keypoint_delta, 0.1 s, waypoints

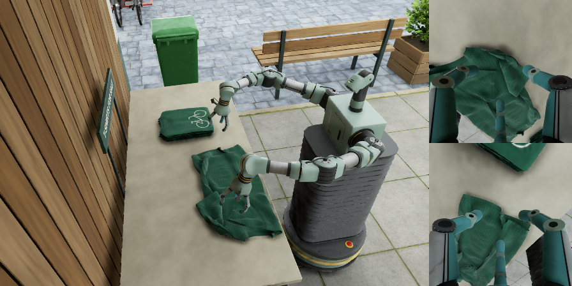R -17 1145 1486, -21 98 -4, 96 21 16, 73, tips 0 -45 147, 38 22 146, -39 22 147. L 41 1125 897, -31 95 -5, -92 -31 -24, 88, tips 0 52 147, 45 -26 147, -45 -26 147. Base. Camera 2117, -2 65 76, 100 4 0

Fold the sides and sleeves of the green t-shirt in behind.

R495502499499502499508501501t500500500i500500500m500500500 L496504500496499499504501501t500500500i500500500m500500500 B554499502
